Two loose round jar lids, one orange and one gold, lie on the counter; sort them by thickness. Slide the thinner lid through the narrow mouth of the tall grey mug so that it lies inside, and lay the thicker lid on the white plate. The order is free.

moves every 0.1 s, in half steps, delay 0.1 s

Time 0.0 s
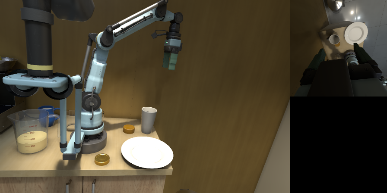C515 R530515448500600500516500401094

hold
R495506487500502500500
R488518469499506501494
R476532444500512503500
R464544424499518504495
R454554412500522506500
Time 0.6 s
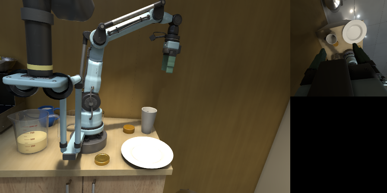C515 R527519440499600500510500401083

R447558411500522506496
R440558415500522506500
R435560421499524504500
R435564424497524506500
R439568425499522507500
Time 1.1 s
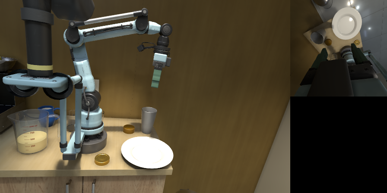C515 R513534420495600501490501400079

R446574426500522506500
R453578427500522506497
R455584429500522506500
R453586433500522506500
R449588437500522506500
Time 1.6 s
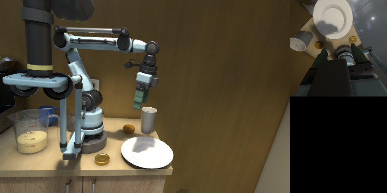C515 R500553402491600504472501404076

R445588442500522506500
R442588448500522506500
R438590455500522506500
R437592462502522504500
R434592467502522504500
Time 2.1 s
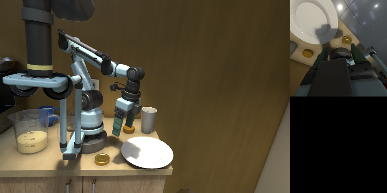C515 R486576389488599507454500411076

R440582476502522504500
R449570484500518506500
R464548491500512503500
hold
R496504499
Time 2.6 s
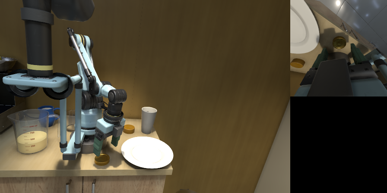C515 R473593385486599510441500419076

hold
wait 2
R501502499
R501516499
R500532500
R500546500
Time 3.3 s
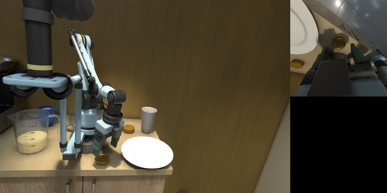C515 R473594384486599510441500419076

R500552500
R500546500
R500534500500500500475
R500518500
R500510500
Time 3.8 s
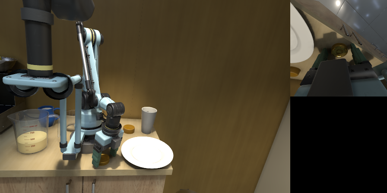C515 R473605384486599510441500419076

hold
hold
hold
hold
hold
R500484500500500500504
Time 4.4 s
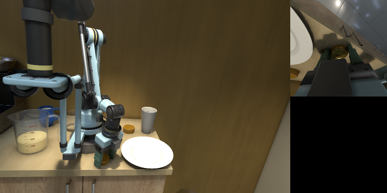C515 R473606384486599510441500419058

R501470501
R513460510500498500500
R529460519500496500500
R552466538499492499500
R569476552497490494500
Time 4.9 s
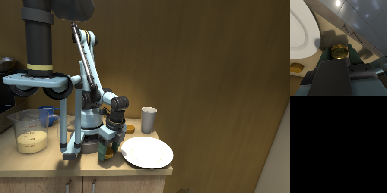C515 R477598387486599510443500418058

R575478561493488487500
R569472558490490479500
R559462557485490472500
R554452554482492466500
R551440557482492464500
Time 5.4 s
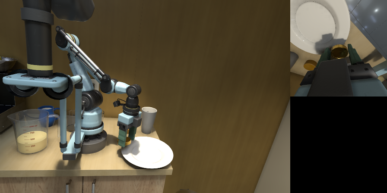C515 R494590401500600499451499413058

R551434560482494464500
R551426568482494461500
R551426574482492461500
R548428580484492462500
R546432585482492464500
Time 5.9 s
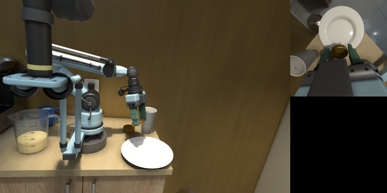C515 R506573417531594484456499410058

R542438592484492462500
R538446600484492462500
R533460607485492464500
R528472613487494465500
R519484607489494468500
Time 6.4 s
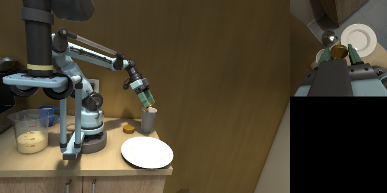C515 R515560441559576474461499408058

R510492590491494472500
R505498555494496483500
R502500524
hold
hold
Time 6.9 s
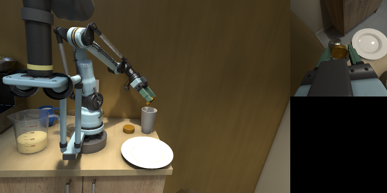C515 R517558456571564472464500407058

hold
R500514497
R501530496
R500544497
R501548499
R500542500
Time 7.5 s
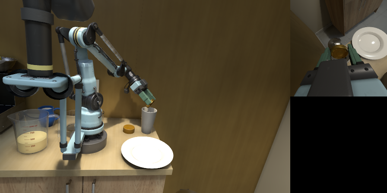C515 R518563456571564472464500407058

R500530500500500500510
R499516499
hold
hold
hold
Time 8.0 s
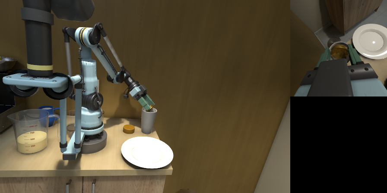C515 R518570456572564472464500407058

hold
hold
hold
R497482503502500504500
R492464506503500508508
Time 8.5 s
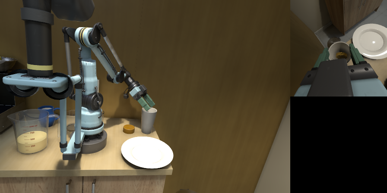C515 R518570456571564472464500407068

R478456512506500517500
R462464516510500524514
R448490517512500531500
R442518511513500535500
R443544501514500538500
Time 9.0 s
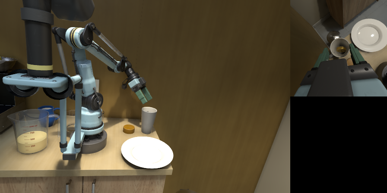C515 R511562459560576477464500407075

R449560493515500539500
R452568487516500538500
R453570485515500536500
R454570484514500538500
R457568484514500538500
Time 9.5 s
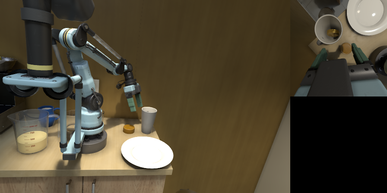C515 R498576457533594488464500407082

R464558485512500534500
R470548488510500527500
R483528492
R493512496503500506500
hold
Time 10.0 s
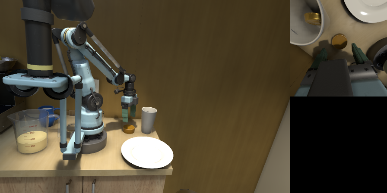C515 R490590454509600497464500407082

R500498500
hold
hold
R501518499
R503538497
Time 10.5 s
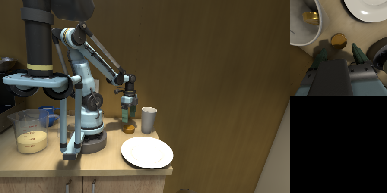C515 R489590454508600497464500407082

R503556497
R503560497
R501552499
R501538499499500501475
R500522500
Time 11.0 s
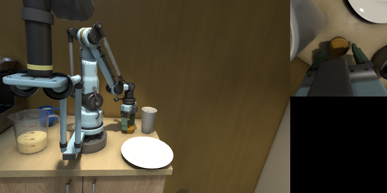C515 R490602453508600497464500407082

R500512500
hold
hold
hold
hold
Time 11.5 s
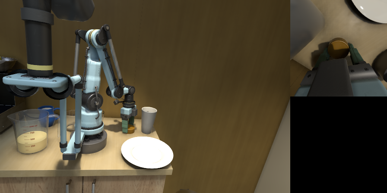C515 R490605453508600497464500407065

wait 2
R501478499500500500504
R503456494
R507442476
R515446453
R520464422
